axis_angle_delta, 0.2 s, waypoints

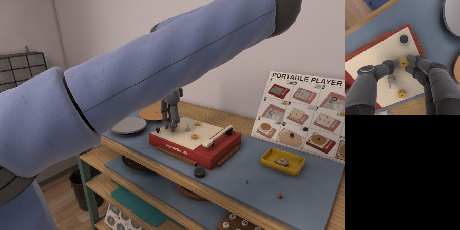R 698 -65 87, 0 0 -100, 52 85 0, 14, tips 0 -18 175, 15 18 177, -15 17 177. Base. Camera 29 -657 506, 69 61 -39, 65 -76 -3

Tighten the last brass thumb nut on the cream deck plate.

position: -0.1 0.0 0.0; rotation: 0.00 0.00 -1.00 22.5; gripper: 0.0; thumb: 0.0 0.6 -0.1; index: 0.0 -0.4 -0.1; middle: 0.0 -0.6 -0.2
